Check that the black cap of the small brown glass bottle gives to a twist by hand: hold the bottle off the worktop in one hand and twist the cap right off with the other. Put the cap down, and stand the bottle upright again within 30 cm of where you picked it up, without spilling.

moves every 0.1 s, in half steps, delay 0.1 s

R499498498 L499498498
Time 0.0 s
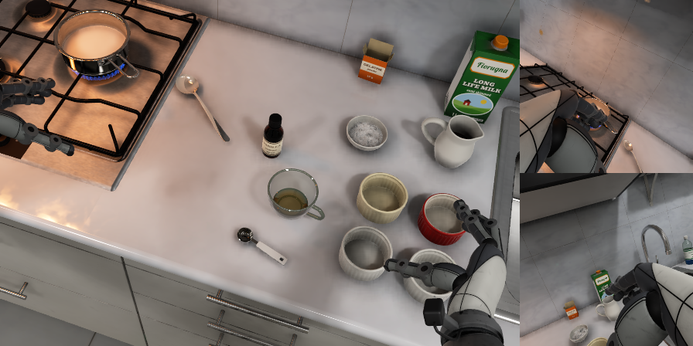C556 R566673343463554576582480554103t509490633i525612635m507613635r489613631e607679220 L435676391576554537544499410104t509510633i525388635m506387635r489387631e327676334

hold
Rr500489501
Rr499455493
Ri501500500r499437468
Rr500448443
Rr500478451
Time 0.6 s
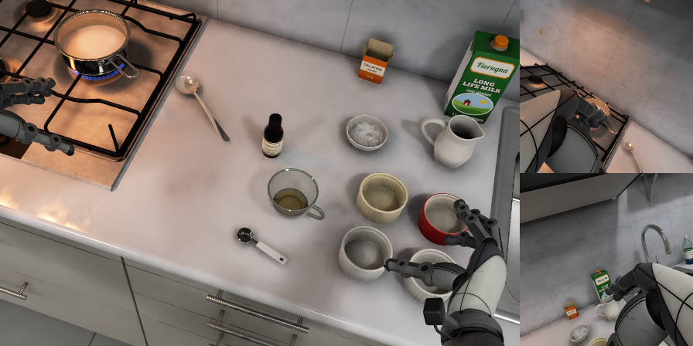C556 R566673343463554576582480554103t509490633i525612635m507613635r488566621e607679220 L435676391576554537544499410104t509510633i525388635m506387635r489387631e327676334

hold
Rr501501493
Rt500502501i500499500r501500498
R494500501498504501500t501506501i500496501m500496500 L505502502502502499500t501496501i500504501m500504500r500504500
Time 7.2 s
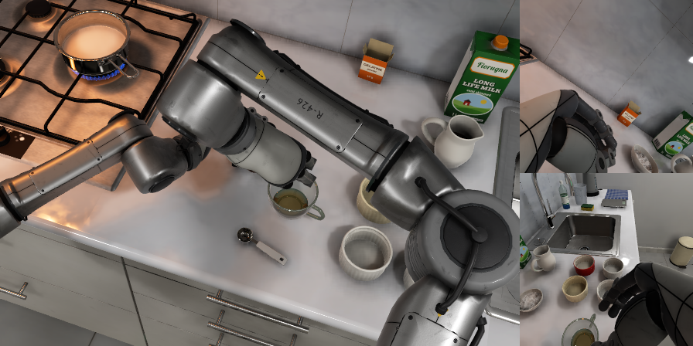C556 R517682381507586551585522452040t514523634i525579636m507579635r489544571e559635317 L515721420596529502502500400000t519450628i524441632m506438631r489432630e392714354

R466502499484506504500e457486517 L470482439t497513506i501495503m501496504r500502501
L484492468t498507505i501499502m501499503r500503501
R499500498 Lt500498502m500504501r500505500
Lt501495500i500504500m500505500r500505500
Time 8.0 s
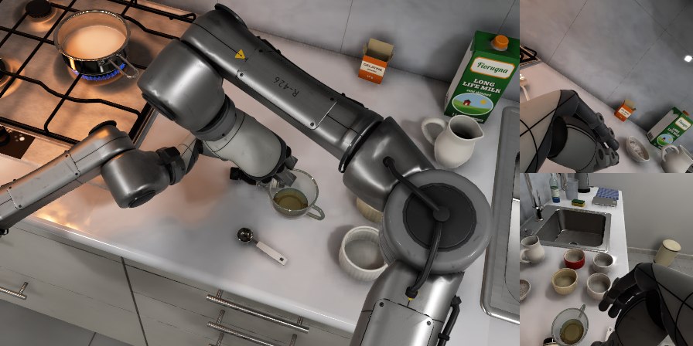C556 R512683381507590543583519447040t514523634i525579636m507579635r489544571e551631321 L510718411596528500500500400000t518455635i525442635m507442636r489440631e384718350

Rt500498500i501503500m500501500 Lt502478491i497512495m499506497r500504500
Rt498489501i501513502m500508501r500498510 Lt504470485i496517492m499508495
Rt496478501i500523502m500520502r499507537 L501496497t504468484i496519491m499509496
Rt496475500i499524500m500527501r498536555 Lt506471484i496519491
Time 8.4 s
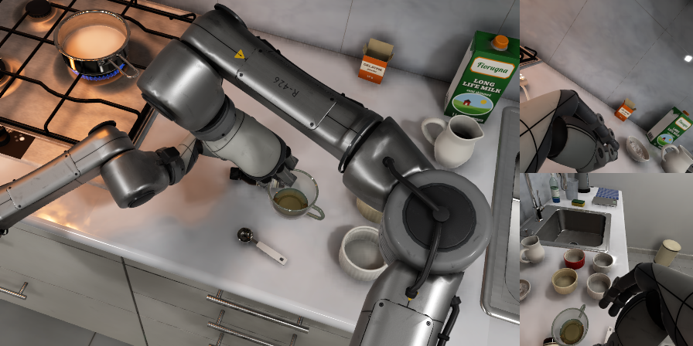C556 R512683381507590543583519447054t513516635i526588637m507584636r489542578e551631321 L510718411596529500500500400000t519450633i525442636m506447633r489445631e384718350

Rt497478497i499519497m500522499r499565545 Lt506473484i496519491
Rm500514498r501559520 Lt505475485i496519491m500504498
Rr501528503 Li495518491
Ri500503499r501512499 Lt505478486i494517492
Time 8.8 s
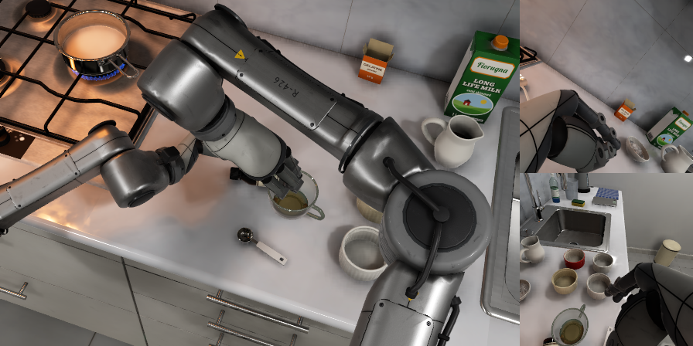C556 R512683381507590543583519447103t509491633i525610636m507611636r488606632e551631321 L510718411596528500500500400000t519447631i528443636m506451632r489445631e384718350

Rt500499500r500506499 Lt504484489i493513494
Lt502492493i495503499m500499500
Lt498509502i498489504m501492503r500507494
Lt493536508i501464505m501469508r500518474
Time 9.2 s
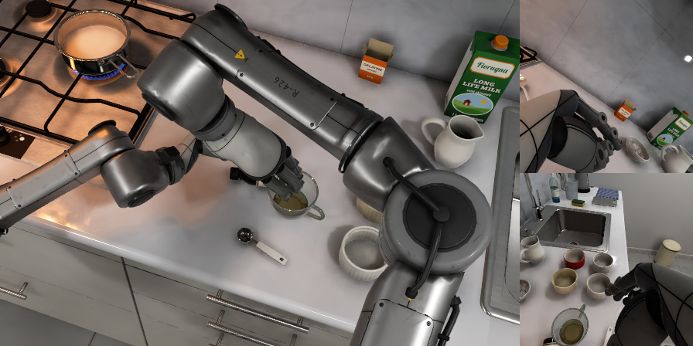C556 R512683381507590543583519447103t509489633i525611635m507613635r489613631e551631321 L510718411596528500500500400000t520442628i530443635m506451631r489445631e384718350

Lt489564505i501452500m501447506r501516453
Lt491553503i500462497m500449501r500503452
Lt495533497i498481497r501496472
Lt498515497i497488497m500486497r500496491
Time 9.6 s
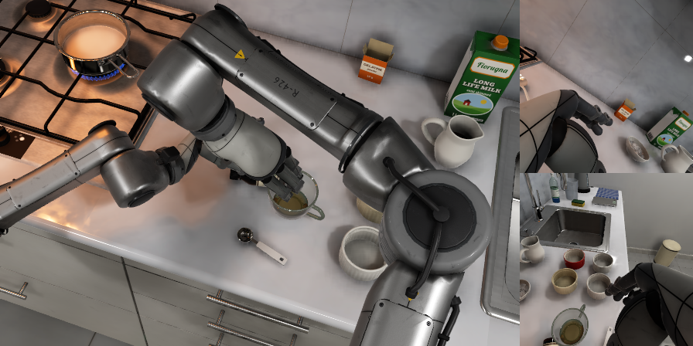C556 R512683381507590543583519447103t509490633i525611635m507613635r489613631e551631321 L510718411596528500500500400090t510502635i530395637m507396637r489460578e384718350

Lr500498497
Rt500502501i500501500m500499500r500498500 Lt500499499i498498499m500500499r500498497
R500500500499494498500t501506501i500497500m500496500r500494500e494492501 L494492496504500504500t501492501i499504501m500505500
R500500504496486496500t501509501i500493500m500492500r500492500e489478496 L485486496508500512500t502489501i499508501m500508500
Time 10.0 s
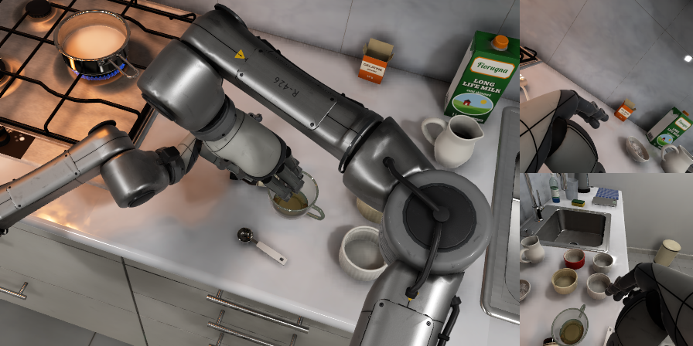C556 R512683381507590543583519447103t509490633i525611635m507612635r489612631e551631321 L510718411596529500500500400104t509509633i527389635m507389635r489457572e384718350

R502500508493478495500t502510500i500491500m500490500r500490500e486466494 L471474496512502521500t502489500i499510500m500510500
R501502511489470492500t501507500i500491500m500489500r500490500e482460491 L461466493516502528500t502489500i500510500m500510500
R503504514488464490500i500491500m500490500r500489500e479456490 L452458493518504531500t502489500i500509499m500510500
R502506517488462490500t501502499i500490500m500490500r500494500e478460491 L446456491518504531500t502489501i500510500m500511500
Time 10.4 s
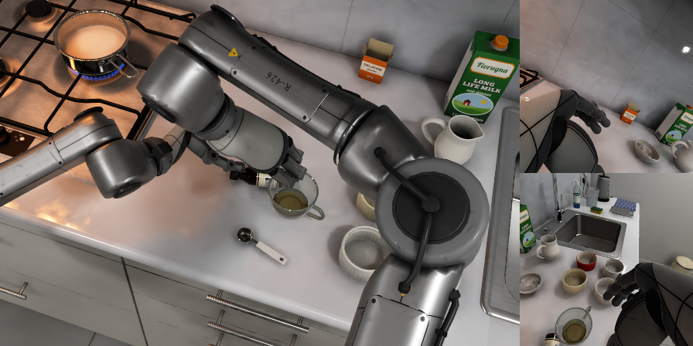C556 R512684383504592538592511462081t511502635i525599636m507599635r489599631e548624319 L503713410590543503498510401077t511495633i526401636m507402635r490457571e378712353

R503506519488464490500t501506500i500496500m500495500r500494500e482476495 L446452491520504532500t502489501i499510500m500511500
R504508522490464489500t501509500i500496500m500495500r500496500 L447454488520504532500t502490500i500511500m500511500
R504512525491464491500t500505500i500497500m500498500 L447456488519504533500t501492500i500511500m500505500
R504518525488464490500t500499500i500500499m500499500 L447456488519504533500t500498500i500505500m500505500
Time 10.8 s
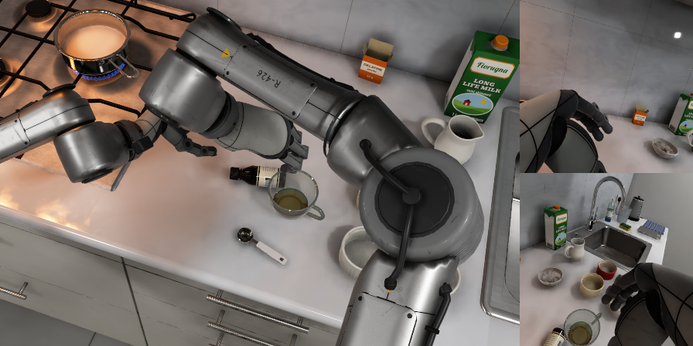C556 R512686388502595531599502488066t512509634i525592636m507591635r489591631e545618318 L491705409578562509492524403050t513481634i526415635m507416635r490457571e368697357

R503522528488462490500t500501500i500499500m500499500 L446456486519504533500t500498500i500504500m500504500
R502524530490462489500t500503500i500498500 L447456484519504533500t500495499i500503499m500504499
R501524529491464491500t501516499i499490500m500495499 L448456486519504533500t500501500i500501500m500501500
R502526526491464491500t500501500i500499500m500499500 L448456486519504533500t500499500i500501500m500501500
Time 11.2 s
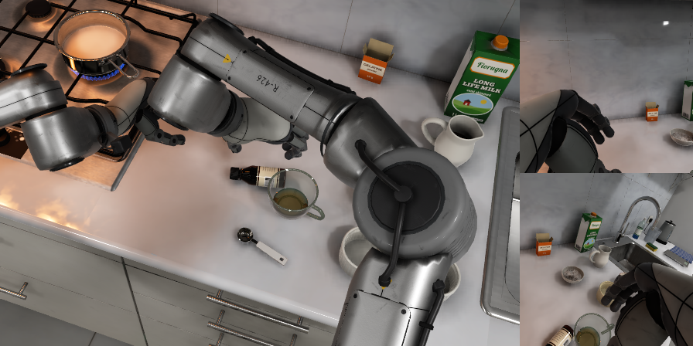C556 R512692395502597522599494516062t512511634i525589635m507590635r489591631e544620319 L478697407562577517483535408040t514477634i526421635m507420635r490457571e359682358

R504530525490464489500t500498500m500501500e505530511 L448456486519502533500t500501500i500499500
R503532523488464490500 L450458485520502532500
R503532523489464492500i500502500 L454462485519504533500
R502534521491462491500 L459466485519504533500
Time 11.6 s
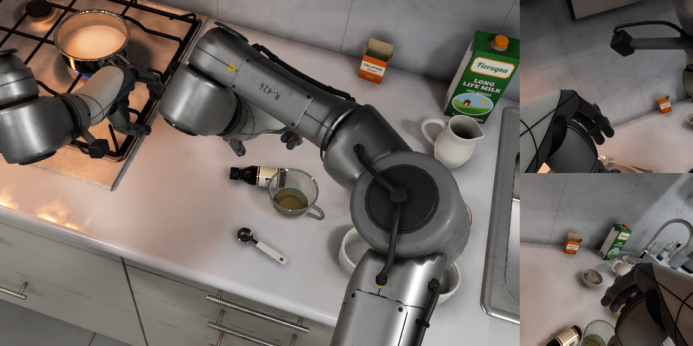C556 R513698400504599514590490542060t512512634i525589635m507589635r489591631e544625321 L466689405543586529473543414041t514478634i526420635m507421635r490457571e352668356

R501534520491462491500 L469470487519502533500m500499500
R500536518490464489500 L474476488518502531500
R501536515488464490500 L484482490515502526500
R500536513489464492500 L487486493512502519500
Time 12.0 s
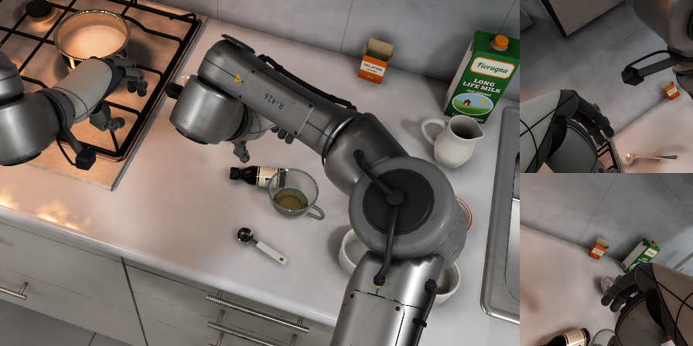C556 R513706405509599507574488566061t512512634i525589635m507590635r489591631e545629322 L458683404524588540461546421042t514478634i526420635m507420635r490457571e349659354

R501536511491464491500
R500536509491464491500 L498496496502500504500
R499534507489462492500
R501530506489462492500
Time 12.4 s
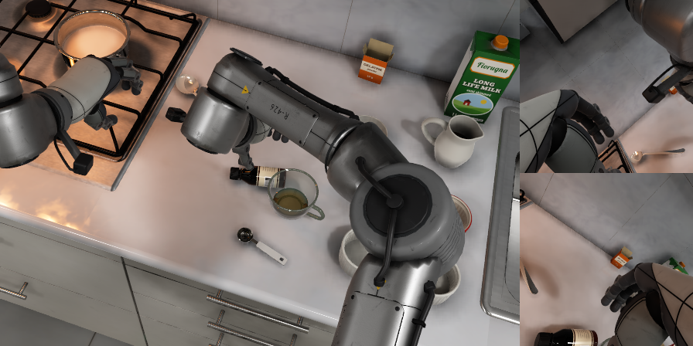C556 R513714408515599502553490584061t512512634i525589635m507590635r489591631e546633323 L457682404518588543457547423042t514478634i526420635m507420635r490457571e349656354

R501526502489464492500
R500522500490464489500
R499518498490464489500
R499516498489466492500
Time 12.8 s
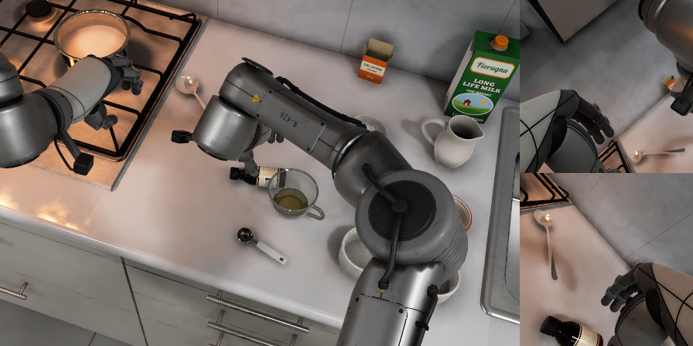C556 R513719409523597499527495596061t512512634i525589635m507590635r489591631e548637323 L457682404518588543457547423042t514478634i526420635m507420635r490457571e349656354

R501512497490472494500
R501508497494480496500
R501502497497488499500
R501500497
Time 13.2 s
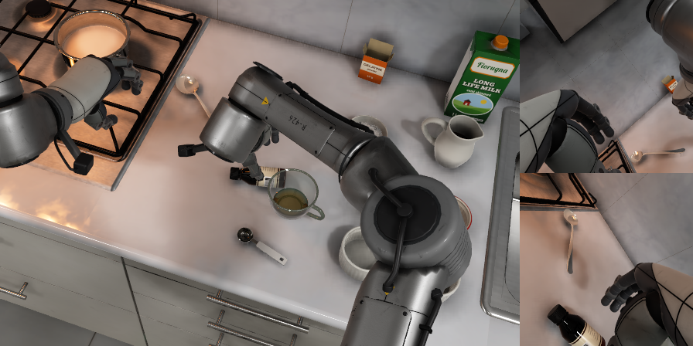C556 R513722409527596497509500600061t512512634i525589635m507590635r489591631e550639323 L457682404518588543457547423042t514478634i526420635m507420635r490457571e349656354

hold
hold
R501510497t500501500i500499500m500499500r500499500
R501526497m500499500r500496500
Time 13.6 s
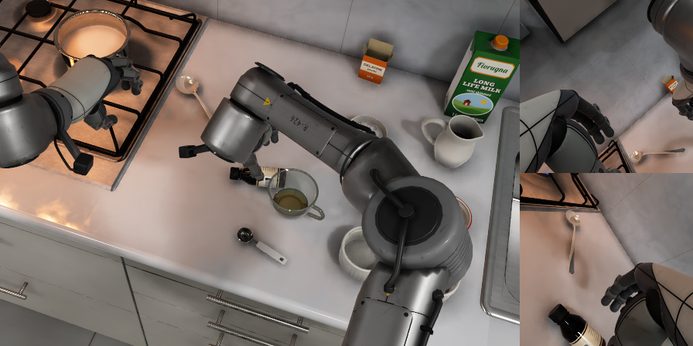C556 R513722409527596497508500600061t512512634i525589635m507590635r489591631e551639323 L457682404518588543457547423042t514478634i526420635m507420635r490457571e349656354

R501540497t501509500i500495500m500498500
R502548499t500501500i500499500m500499500r500499500
R502546499t500504500i500497500m500498500r500499500
R503540496t500498500i500501500
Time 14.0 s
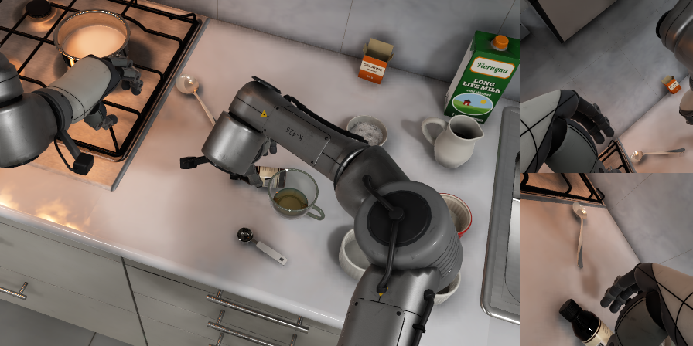C556 R513733409527596497508501600055t513516634i525586635m507588635r489588631e549645325 L457683404518588543457547423042t514478634i526420635m507420635r490457571e349656354

R500528496502500499500
R500520496i500501500
R501508497
hold
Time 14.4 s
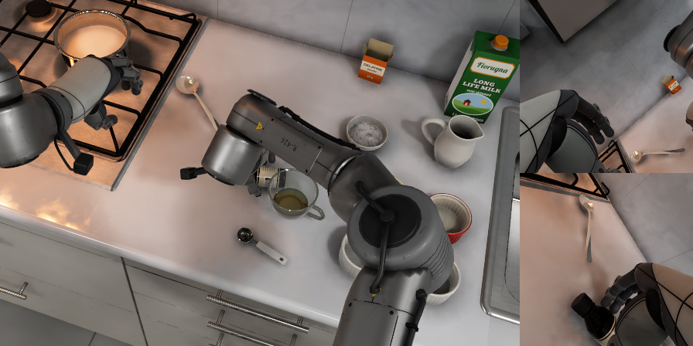C556 R513738409528596498508500600055t513515634i525587635m506587635r489587631e548648326 L457682404518588543457547423042t514478634i526420635m507420635r490457571e349656354

hold
Rt500502500i500498500m500498500r500499500
Rt501505500i500495500m500495500r500495500
Rm500495500
Rt501504500i500495500m500495500r500495500
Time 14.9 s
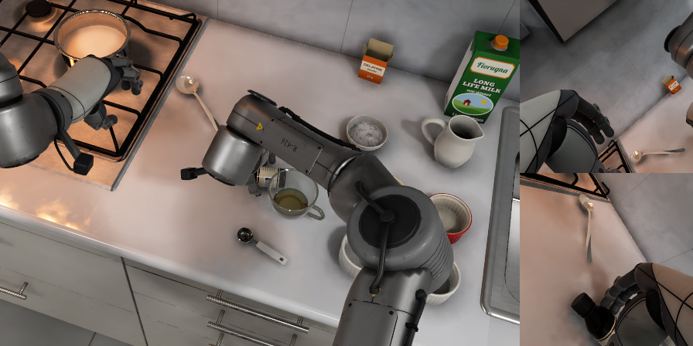C556 R513737409528596498508500600049t513518634i525584635m506583635r489584631e548648326 L457682404518588543457547423042t514478634i526420635m507420635r490457571e349656354

Rt501504500i500495500m500495500r500495500
Rt501504500i500495500m500495500r500495500
Rt501504500i500495500m500495500r500496500
Rt501504500i500495500m500495500r500496500
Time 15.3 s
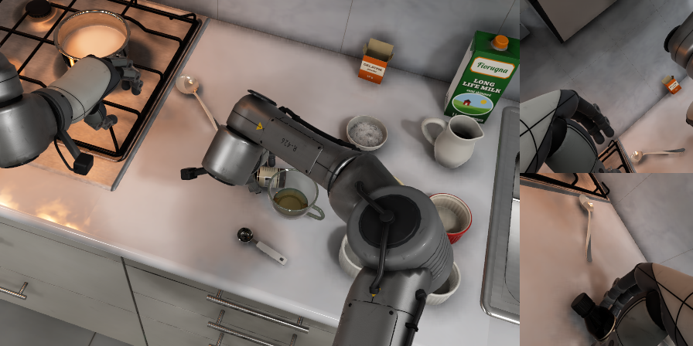C556 R513737409528596498508500600038t514523634i525578635m506577635r489578631e548648326 L457682404518588543457547423042t514478634i526420635m507420635r490457571e349656354

Rt501504500i500495500m500501500r500496500
Rt500501500i500499500m500499500r500495500
Rt501512497i499494498m500496498r500495500
Rt502525493i499487496m500492498r500497499
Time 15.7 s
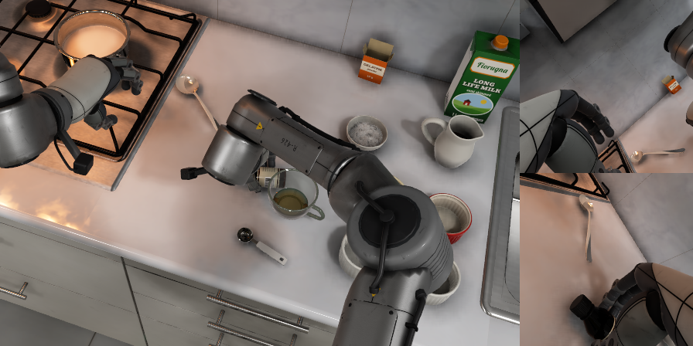C556 R513737409528596498508500600034t514525634i525575636m506576635r489574631e548648326 L457683404518588543457547423042t514478634i526420635m507420635r490457571e349656354

Rt503534488i498482494m500490497r500495499
Rt503532489
Rt503533489i498481495m499489497r500495499
Rt503532489
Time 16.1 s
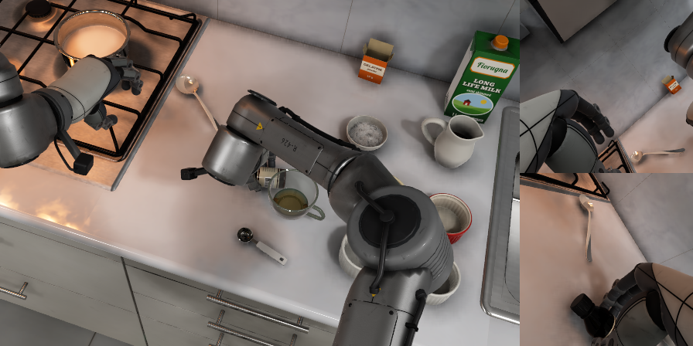C556 R513737409528596498508500600031t515527634i524574635m507575635r489573631e549648326 L457682404518588543457547423042t514478634i526420635m507420635r490457571e349656354

Rt503532488i499481494
Rt503533488
Rt503532488
Rt503532488 Lt500499500i500501500m500501500
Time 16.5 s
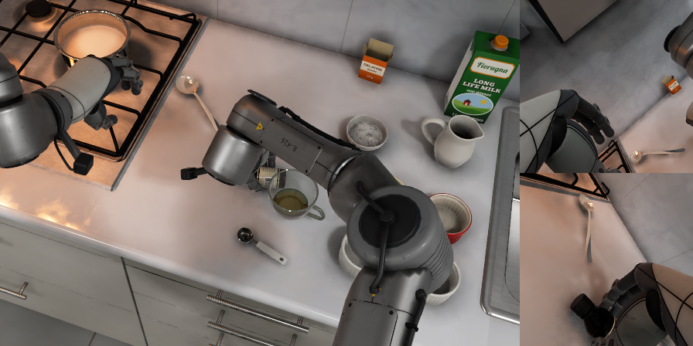C556 R513737409528596498508500600030t515527634i525574635m506574635r489573631e548648326 L457682404518588543457547423042t514478634i526420635m507420635r490457571e349656354

R496496502t503532488r500495498 Lt500498500
R492492506t503532488 Lt501491499i499504500m500504499r500499498
R486488512t503533488r500495499 Lt500499500i500499500m501500500r500499500
R485484514501500502500t502533488r500496499 Lt500494499i500503500m500504499r500500499
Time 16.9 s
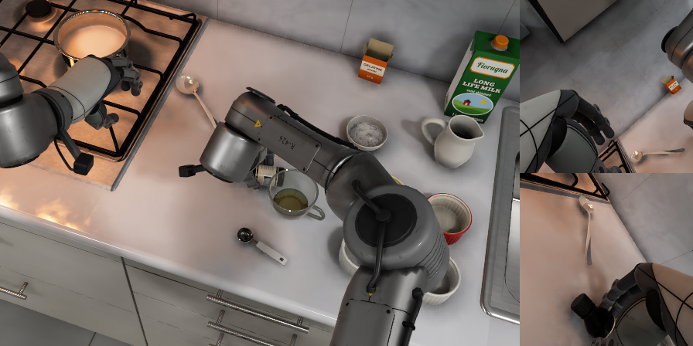C556 R512737410528596498508500600030t515527634i525573635m506574635r489572631e547648326 L457683404518588543457547423034t515473633i525423635m507422635r490456570e349656354

R486478512502500508500t502533488m500490496 Lt499504501i500499501m500499501r500500501
R490472507504502518500t502533488
R490464503507504528500t502533488 Li500499500
R487460497508504534500t502533488
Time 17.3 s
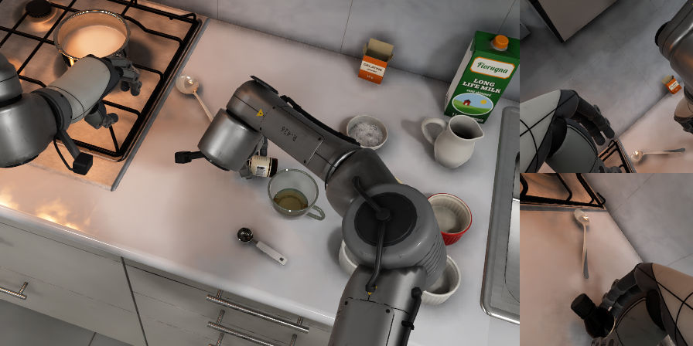C556 R508732413519598499509499600030t515527634i525573635m506574635r489572631e547648326 L456683404518588543457547423038t514476634i525422636m507422635r490456571e349656354

R486458489507504537500t502533488 Lt500501500
R487458482506504539500t502533488
R486462476506504539500t502533488
R486464471508506538500t502533488
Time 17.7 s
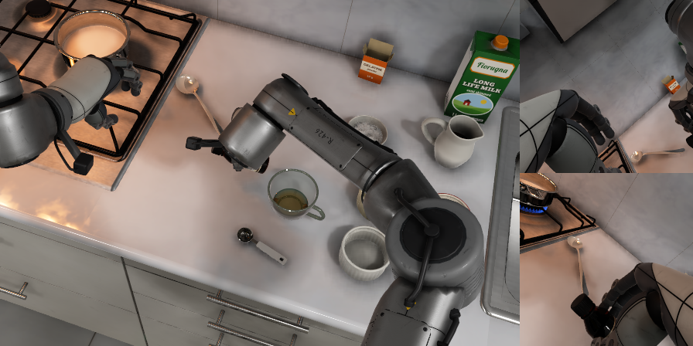C556 R504724412492600504513497599030t515527634i525573635m506574635r489572631e558647321 L457682404518588543457547423039t514477634i525422635m507422635r490456571e349656354

R486468467508506538500t502533488
R486472462507504537500t502533488
R487476460505504538500t502533488
R486480458506504539500t502533488 L503498496
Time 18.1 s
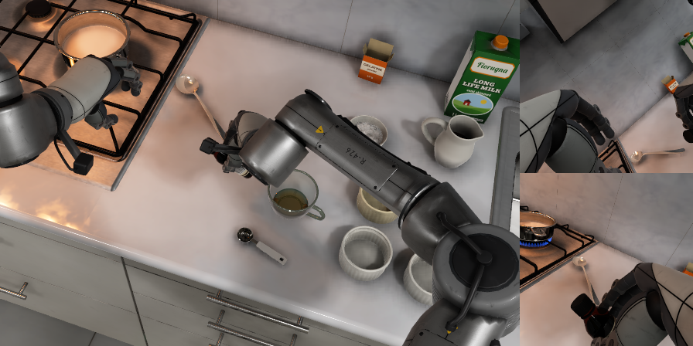C556 R499717405466594511518495598030t515527634i525573635m506574635r489572631e569648314 L457682404518588543457547423039t514477634i525422635m507422635r490456571e349656354

R483484457506504539500t502532488 L509498491497506504500
R483490457507504537500t502532488 L519498484492512506500
R482494455507504537500t502533488 L531500478487518511500
R480498454508504538500t502533488 L539500471484522512500
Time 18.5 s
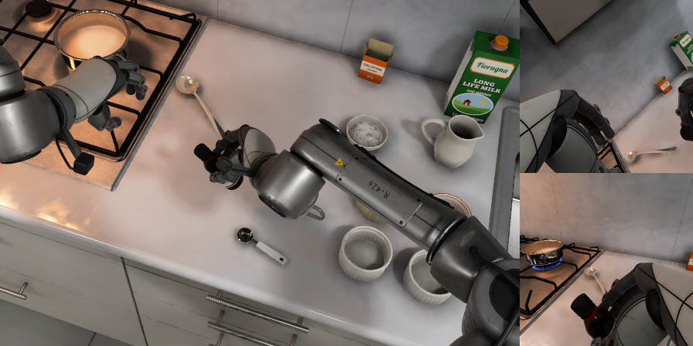C556 R495714397443580517522495597030t515527634i525573635m506574635r489572631e579654307 L459683401518590539451542424039t514477634i525422635m507422635r490456571e350656355

R479502457506504539500t502533488 L546502466482526513500
R480506459506504539500t502532488 L551506463482528513500
R480510463507504537500t502532488 L551508463482528513500
R481512467507504537500t502533488 L549512464482526513500
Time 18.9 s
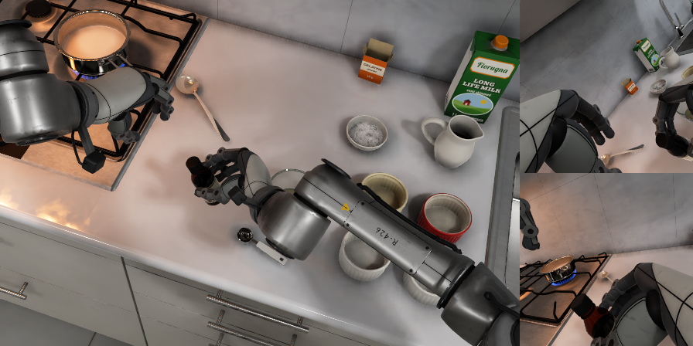C556 R490714389423560523527497596030t515527634i525573635m506574635r489572631e586667299 L469684394514596524434527430039t514477634i525422635m507422635r490456571e357654359

R485512474507504537500t502533489 L547516465482526513500
R488512479507504537500t501532489 L547518465482528513500
R492510484506504530500t501533488 L541520471482528513500
R494506487504504521500t501533489 L533520477484524512500
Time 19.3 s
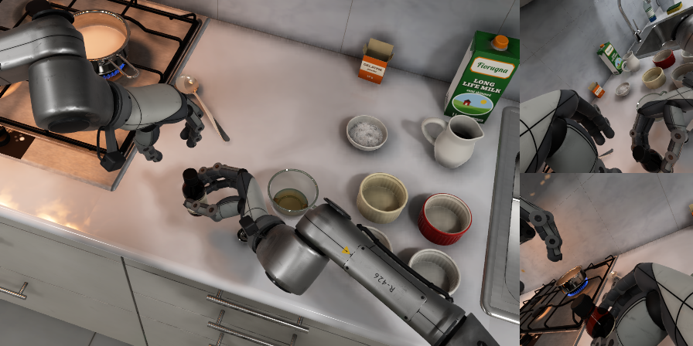C556 R486716385412537528530500595030t515527634i525573635m506574635r489572631e588689291 L479688387507599509419511443039t514477634i525422635m507422635r490456571e368655363

R494502492503502510500t501533489 L522518482487520511500
Rt501533489 L514512488492514506500
Rt501533489 L505504493495506503500
Rt501533488 L502500495
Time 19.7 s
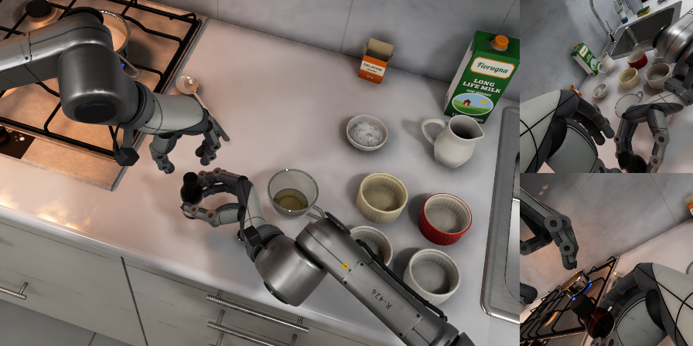C556 R485716384410531529531500595030t515527634i525573635m506574635r489572631e587697287 L483692383500600500412500453039t514477634i525422635m507422635r490456571e376657366

Rt501533488
Rt501533488
Rt501533489
Rt501533489
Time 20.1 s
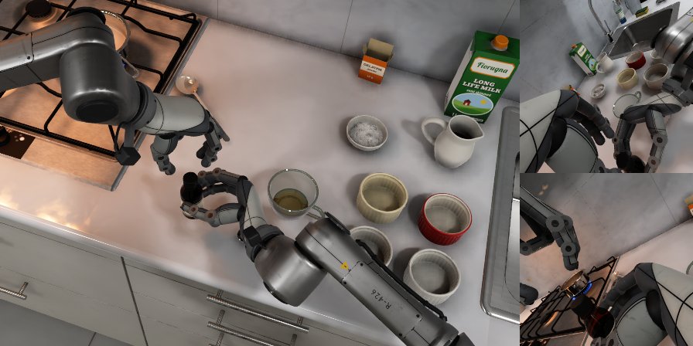C556 R485716384410531529531500595030t515527634i525573635m506574635r489572631e587697287 L483692383500600500412500453039t514477634i525422635m507422635r490456571e376658366

Rt501533488 L497498499
Rt501533488
R496498497t501533488
Rt501533489
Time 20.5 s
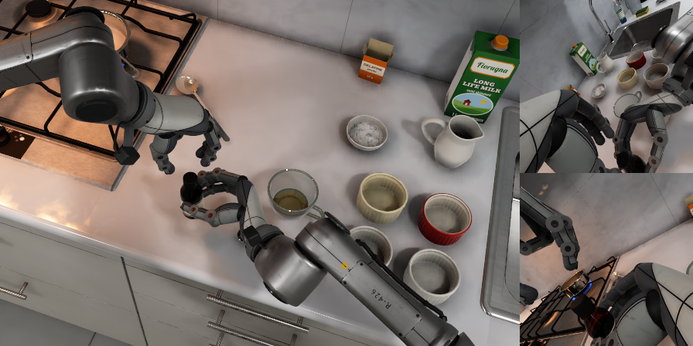C556 R485716384410531529531500595030t515527634i525573635m506574635r489572631e587697287 L483692383500600500412500453039t514477634i525422635m507422635r490456571e376658366

Rt501533489
Rt501533488
Rt501533488 L499508498t500499500m500501500
Rt501533488 L500526500t501492499i500503500m500504499r500500499
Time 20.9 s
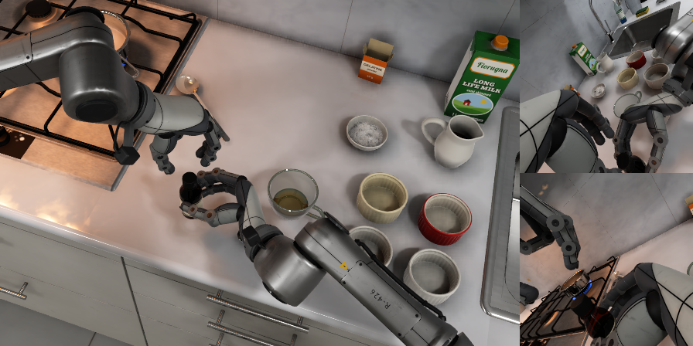C556 R485716384410531529531500595030t515527634i525573635m506574635r489572631e587698287 L483692383500600500412500453039t514477634i525422635m507422635r490456571e376658366

Rt501533488 L502542499t500498500i500501500m500502500r500501500
Rt501533489 L502548499t500496500i500502500m500502500
Rt501533489 L501542497t501489498i499506499m500506499r500500498
Rt501533488 L498532496t500499500i500503500m500503500r500500501
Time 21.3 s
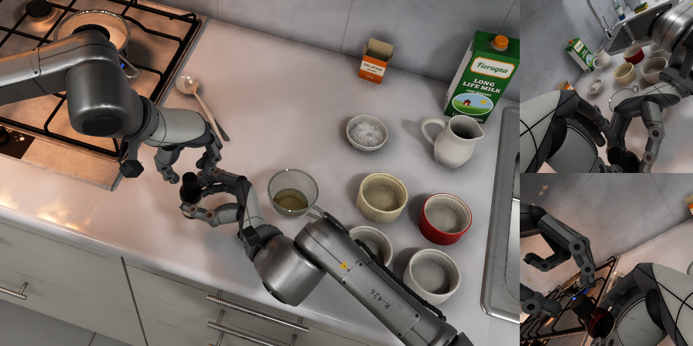C556 R485717384410531529531500595030t515527634i525573635m506574635r489572631e587698287 L484702384500600499412500453028t515470634i525425635m507426635r490457571e376663366

Rt501533488 L500516496t500498500i500504500m500504500r500500501
Rt501533488 L499506498t499504501i501503501m500504501
Rt501533488 L499500498i500504500
Rt500533488 Li500505500m500505500
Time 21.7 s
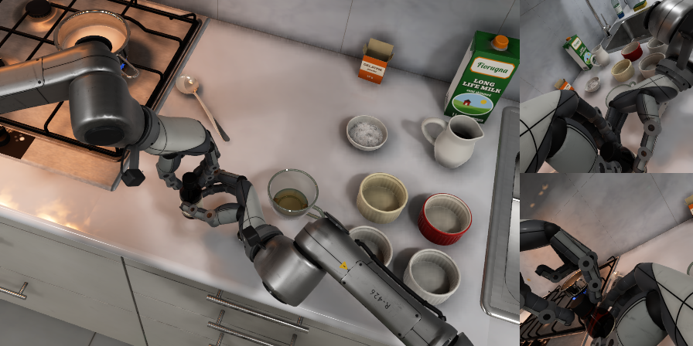C556 R485716384410531529531500595030t515527634i525573635m506574635r489572631e587698287 L484705384500600500412500453023t515470634i526430636m507431635r490457571e375664366

Rt500533488 Li500506500m500506500
Rt500533489 Lt500501500i500505500m500501500
Rt500533489
Rt500533489 Lt501487497i499506498m500507497r500500499
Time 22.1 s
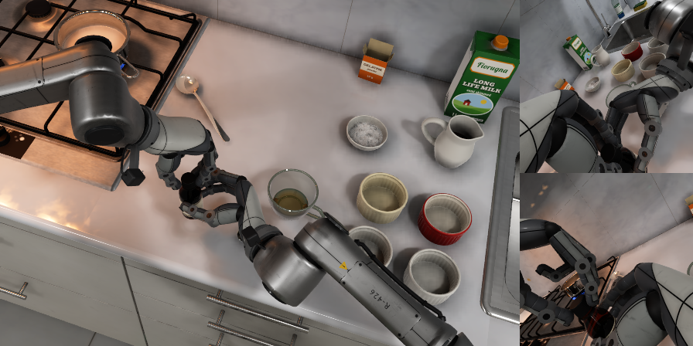C556 R485717384410531529531500595030t515526634i525573635m506574635r489572631e587698287 L484705384500600500412500453021t515471634i526435636m507433636r490457571e375664366

Rt500533489 Lt503475492i498511495m499513494r500500497
Rt500533488 Lt503467487i497516493m499517492r500500497
Rt500533488 Lt502474491i497514495m499513494r500500497
R501498497t500533489 Lt502475491m499514494r500500497
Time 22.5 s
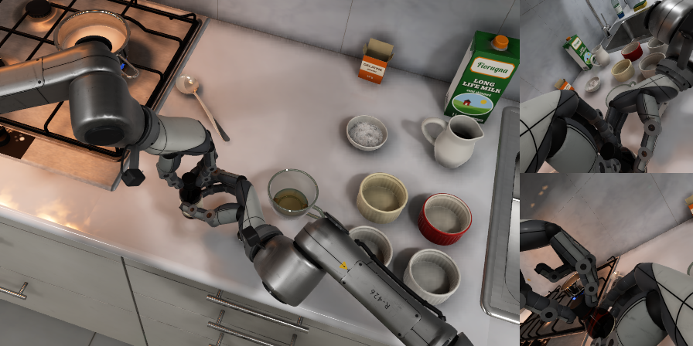C556 R485716384410531529531500595030t515526634i525573635m506574635r489572631e587698287 L484705384500600500412500453014t516466633i526436635m507436635r490457569e375664366

Rt500533489 Lt502475491r500500497
Rt500533489 Lt502473490i498516494r500500497
Rt500533489 Lt503470488i497517493m500515492r500499497
Rt500533489 Lt502470488i497517493r500499497
